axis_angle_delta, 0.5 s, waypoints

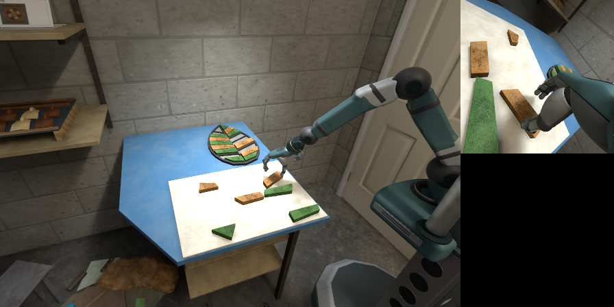R 448 434 63, -3 3 -100, 73 68 0, 61, tips 15 9 124, 21 85 125, 4 85 125. Base. Camera -295 916 711, 79 -28 -54, -32 -95 2

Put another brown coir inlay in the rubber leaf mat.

position: -0.3 -0.2 -3.0; rotation: 0.26 -0.95 0.19 0.5; gripper: 6.1; index: 0.0 0.0 0.0; middle: 0.0 0.0 0.0
base: 0.0 0.0 0.0
